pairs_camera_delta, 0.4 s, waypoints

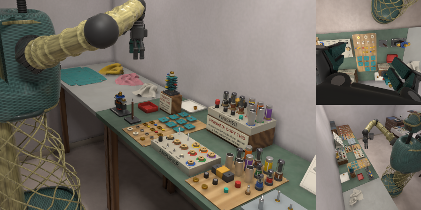R -103 -239 1617, -3 92 38, -23 -38 90, 112. Base. Camera 819, 2 -92 -38

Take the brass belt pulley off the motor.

position x=+0 y=+0 z=+0 rotation rx=+0.1 ry=+0.0 rz=-0.1 | base forward=+0 left=+0 turn_left=+8.2
